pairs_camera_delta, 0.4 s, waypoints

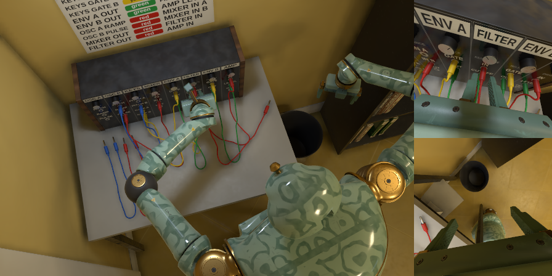R 476 -150 1428, 6 36 93, 97 20 -14, 110. L -40 -154 1388, -13 -45 88, 97 -25 2, 23. Base. Camera 2227, -6 -36 -93

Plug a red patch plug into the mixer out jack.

R: position x=+0 y=+0 z=+0 | L: position x=+46 y=+40 z=-27 rotation rx=+0.6 ry=+2.5 rz=+6.6 | base forward=+0 left=+0 turn_left=+0.0
